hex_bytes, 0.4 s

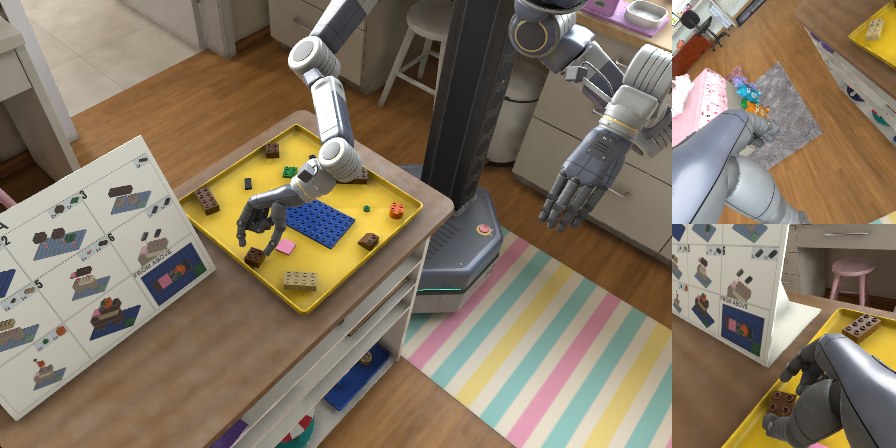R -136 864 670, -27 71 -66, -93 0 38, 24, tips 15 20 125, 15 74 125, 6 44 74, -10 40 66, -21 39 60. L 410 687 641, 0 100 0, 68 0 74, 96, tips 15 12 123, 21 -106 124, 4 -106 125, -13 -107 122, -28 -104 102. Base. Camera 916, 2 77 64, 100 -3 0

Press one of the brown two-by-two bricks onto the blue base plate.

7B080C85A800800800C05800800800800800800800800800800800800800800800800800800800800800000800800800800800800800800800800800800800800800800800800
